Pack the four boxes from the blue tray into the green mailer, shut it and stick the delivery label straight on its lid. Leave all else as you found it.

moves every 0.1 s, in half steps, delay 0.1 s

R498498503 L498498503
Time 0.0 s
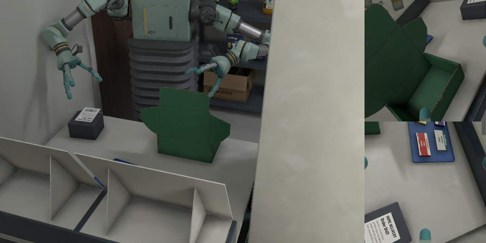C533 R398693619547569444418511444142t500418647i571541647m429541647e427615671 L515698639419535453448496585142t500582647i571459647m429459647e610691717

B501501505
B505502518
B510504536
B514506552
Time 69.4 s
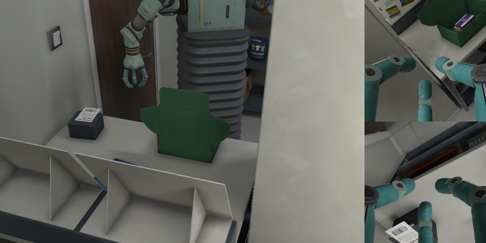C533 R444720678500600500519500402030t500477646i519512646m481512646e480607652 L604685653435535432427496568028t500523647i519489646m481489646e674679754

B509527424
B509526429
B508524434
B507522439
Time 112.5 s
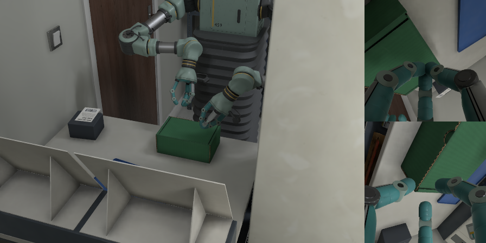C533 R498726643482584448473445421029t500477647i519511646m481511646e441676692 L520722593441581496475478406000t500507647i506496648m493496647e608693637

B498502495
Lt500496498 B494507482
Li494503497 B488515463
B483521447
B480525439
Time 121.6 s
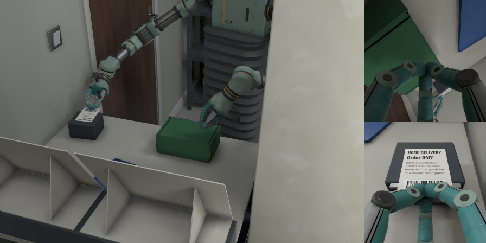C533 R396742660482537409419546535000t500493647i507502646m492505647e448697767 L520722594442581497475478406000t500507647i506496647m493496647e613693630

R503486514
R507476523
R507464533 Li496502497
R509454539t500509495i489495494m512492492
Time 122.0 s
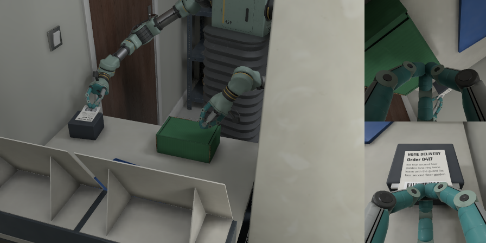C533 R397740661482538409419546535000t500493647i506502646m494504647e447695769 L519722593442581497475478406000t500507647i506496647m493496647e613693630

R510448537
R509442534500498500500 Lt500497498
R509436534
R508436531
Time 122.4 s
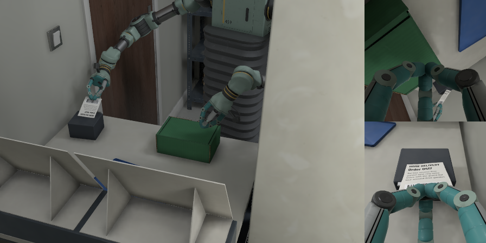C533 R398732667482538409418546535000t500493647i507502646m494505647e444689778 L520722594442581497475478406000t500507646i506496647m493496647e613693630

R510440530
R508454521
hold
hold
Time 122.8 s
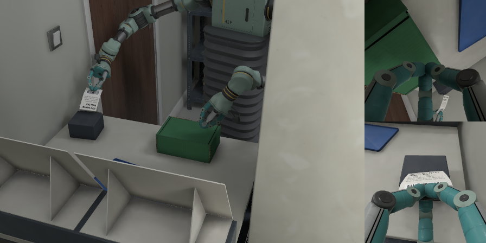C533 R399724672483538409418546535000t500493647i507502646m494505647e441681785 L519722594442581497475478406000t500508646i506496647m493496647e613693630

hold
hold
hold
R527488487
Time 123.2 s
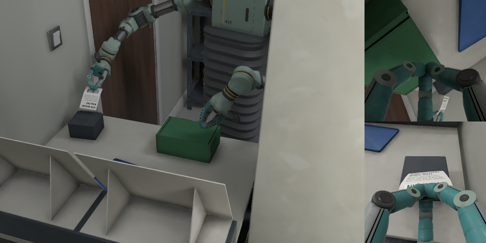C533 R399723672483538409418546535000t500493647i507502646m494505647e441680785 L519722594442581497475478406000t500508646i506496647m493496647e613693630

R554480475
R571472467 Lt500496498
R571472470
R565474472e475422465
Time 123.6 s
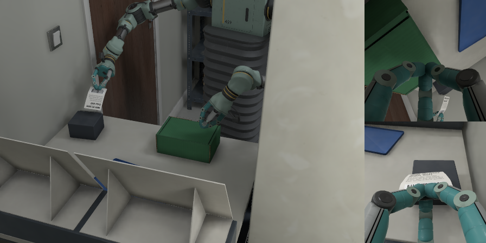C533 R406721668483538409418546534000t500493647i507502646m494505647e439674784 L519722594442581497475478406000t500507646i506496647m493496647e613693630

R562478478 Li495502498
R573476471
R591470461
R608466450
